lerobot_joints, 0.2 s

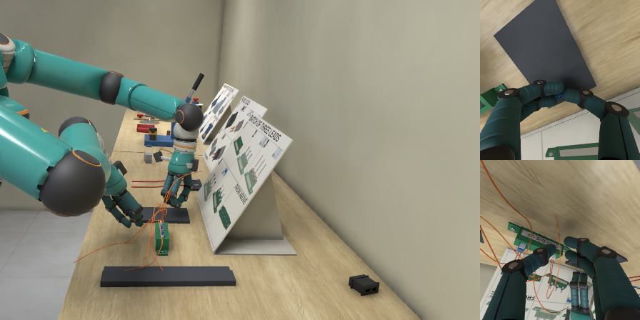R joints 72 36 -73 125 31 -88 -28, 412 11 49, 50 22 -84, -58 81 -13, 12, tips 0 -15 146, 12 14 147, -12 15 146. L joints 81 48 -67 84 82 -86 -72, 519 165 32, -8 -2 -100, 56 83 -5, 2, tips 0 12 130, 12 -3 129, -12 -12 131. Torso joints 451. Base. Camera 421 -1020 435, 21 95 -22, 98 -19 9
{"right_j1.pos": 72.5, "right_j2.pos": 35.8, "right_j3.pos": -72.6, "right_j4.pos": 125.2, "right_j5.pos": 31.2, "right_j6.pos": -87.6, "right_j7.pos": -27.5, "right_grip.pos": 10, "right_thumb_x.pos": 0.0, "right_thumb_y.pos": -15.0, "right_thumb_z.pos": 145.5, "right_index_x.pos": 11.5, "right_index_y.pos": 14.1, "right_index_z.pos": 146.5, "right_middle_x.pos": -11.5, "right_middle_y.pos": 14.7, "right_middle_z.pos": 146.3, "left_j1.pos": 80.8, "left_j2.pos": 48.3, "left_j3.pos": -67.3, "left_j4.pos": 84.3, "left_j5.pos": 82.3, "left_j6.pos": -85.6, "left_j7.pos": -71.9, "left_grip.pos": 2, "left_thumb_x.pos": 0.0, "left_thumb_y.pos": 11.9, "left_thumb_z.pos": 129.7, "left_index_x.pos": 11.5, "left_index_y.pos": -3.4, "left_index_z.pos": 128.6, "left_middle_x.pos": -11.5, "left_middle_y.pos": -11.7, "left_middle_z.pos": 131.4, "t1.pos": 451.0, "forward.pos": 0.0, "left.pos": 0.0, "turn_left.pos": 0.0}

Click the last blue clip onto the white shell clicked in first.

{"right_j1.pos": 73.6, "right_j2.pos": 34.6, "right_j3.pos": -72.3, "right_j4.pos": 121.5, "right_j5.pos": 34.2, "right_j6.pos": -86.8, "right_j7.pos": -29.7, "right_grip.pos": 10, "right_thumb_x.pos": 0.0, "right_thumb_y.pos": -15.1, "right_thumb_z.pos": 145.6, "right_index_x.pos": 11.5, "right_index_y.pos": 14.0, "right_index_z.pos": 146.7, "right_middle_x.pos": -11.5, "right_middle_y.pos": 13.9, "right_middle_z.pos": 146.0, "left_j1.pos": 80.8, "left_j2.pos": 48.3, "left_j3.pos": -67.3, "left_j4.pos": 84.3, "left_j5.pos": 82.3, "left_j6.pos": -85.6, "left_j7.pos": -71.9, "left_grip.pos": 0, "left_thumb_x.pos": 0.0, "left_thumb_y.pos": 8.0, "left_thumb_z.pos": 126.8, "left_index_x.pos": 11.5, "left_index_y.pos": -3.4, "left_index_z.pos": 128.6, "left_middle_x.pos": -11.5, "left_middle_y.pos": -3.7, "left_middle_z.pos": 127.3, "t1.pos": 451.0, "forward.pos": 0.1, "left.pos": -0.1, "turn_left.pos": 0.0}
